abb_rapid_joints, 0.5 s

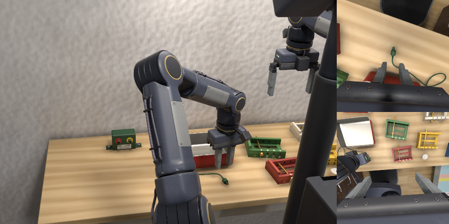R joints -11 9 12 82 -21 96 22, 403 -189 322, 0 0 -100, 0 -100 0, 110. L joints -16 45 25 96 -39 61 -107, 427 -19 67, 0 0 -100, -21 98 0, 30. Torso joints 424. Base. Camera -542 376 798, 86 -19 -47, -20 -98 3
T_ROB_R: MoveAbsJ [-10.8,9.5,12.3,82.2,-20.5,96.3,22.3], vmax, fine, tool0;
T_ROB_R: g_MoveTo 110.0;
T_ROB_L: MoveAbsJ [-15.7,45.5,25.0,95.6,-39.0,61.4,-107.3], vmax, fine, tool0;
T_ROB_L: g_MoveTo 29.8;
Set_torso [424.0];
Set_base [0.0,0.0,0.0];

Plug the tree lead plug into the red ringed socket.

T_ROB_L: MoveAbsJ [-15.5,51.0,22.1,96.9,-42.9,54.9,-105.4], vmax, fine, tool0;
T_ROB_L: g_MoveTo 25.8;
Set_base [0.0,0.1,0.0];
